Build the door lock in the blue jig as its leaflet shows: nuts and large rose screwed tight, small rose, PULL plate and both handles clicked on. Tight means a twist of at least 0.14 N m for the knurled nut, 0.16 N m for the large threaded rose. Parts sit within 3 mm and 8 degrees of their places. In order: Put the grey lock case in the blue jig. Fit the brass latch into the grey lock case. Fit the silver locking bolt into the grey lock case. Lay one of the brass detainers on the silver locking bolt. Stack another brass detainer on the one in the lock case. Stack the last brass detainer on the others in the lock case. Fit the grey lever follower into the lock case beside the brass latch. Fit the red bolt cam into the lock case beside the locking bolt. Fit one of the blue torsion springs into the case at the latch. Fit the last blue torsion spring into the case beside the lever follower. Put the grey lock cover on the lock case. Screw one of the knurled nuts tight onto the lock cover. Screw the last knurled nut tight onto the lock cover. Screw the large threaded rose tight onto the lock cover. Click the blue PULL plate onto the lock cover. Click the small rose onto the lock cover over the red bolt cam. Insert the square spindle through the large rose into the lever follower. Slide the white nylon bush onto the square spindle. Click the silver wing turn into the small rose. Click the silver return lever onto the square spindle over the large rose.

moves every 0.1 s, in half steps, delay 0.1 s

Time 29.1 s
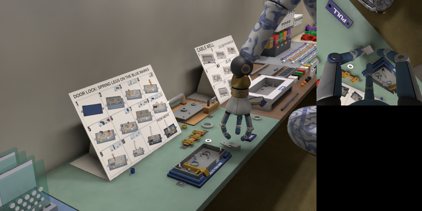C521 R565634529500600500464500407042t500471646i525514646m475515647e612506536

hold
R503514501502498499500
R503530501
R502534499
R500530500
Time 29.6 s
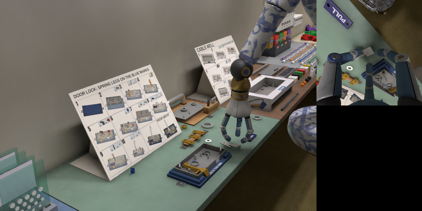C521 R565639529500600501464501407042t500471646i525514646m475515647e608508535

R500526500
R500524500
R502514499
hold
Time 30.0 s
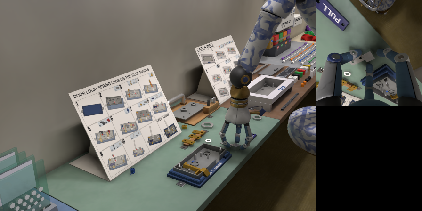C521 R565644529500600501464501407042t500471646i525514646m475515647e605511535

R500500500
hold
Rt500502500i499499501m503498500
Rt500505500i497498501m505497500
Ri496498500
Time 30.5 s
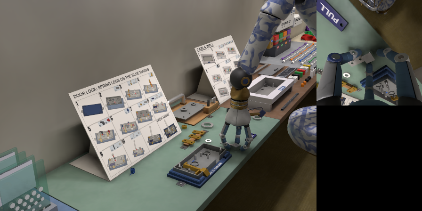C521 R565644529500600501464501407040t500472646i524514647m476514647e605511535

Rt500505500i495497500m505497500
Rt500505500i495497500m505497500
Rt500505500i495497500m505497500
Rt500499500i495497500m501499500
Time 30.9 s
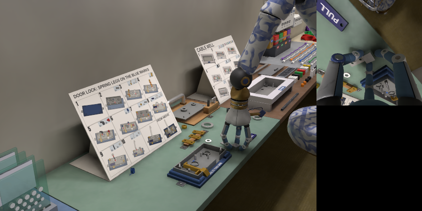C521 R565644529500600501464501407028t500477647i518511647m481511648e605511535

Ri495497500m500499499
Ri495497500
Rt500503499i498499499m503498498
Rt500506498i495497497m508495497
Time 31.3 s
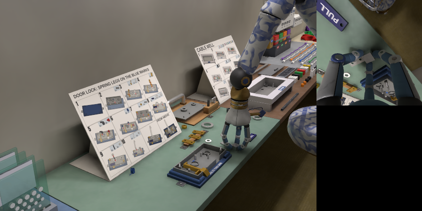C521 R565644529500600501464501407026t500475647i514508647m481511647e605511535

Rt500507498i494496496m510494497
Rm509495497
Ri494497497
hold
